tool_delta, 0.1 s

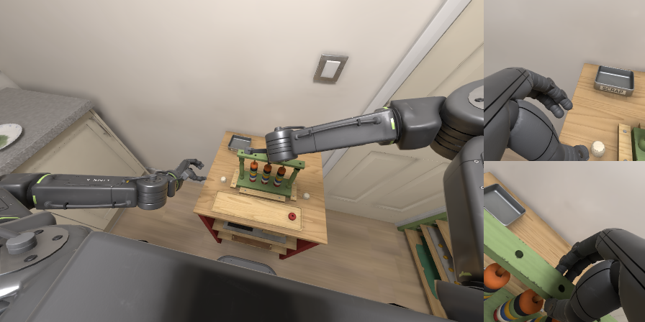R 101 460 345, 0 100 0, 22 0 97, 23, tips 12 22 104, 20 57 105, 5 57 105, -8 34 52, -17 33 46. L -144 496 308, 60 77 24, 37 0 -93, 40, tips 12 -13 104, 20 -66 105, 6 -65 105, -8 -34 55, -18 -33 49. Base. Head 12 54. Camera 1468, 0 81 58, 100 0 0

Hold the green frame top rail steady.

R501499477500500500485t501514496i499492498m500492497r499500499l500500498 L500500500500500500499t500499500i500501500m500501500r500500500l500500500 B500500500
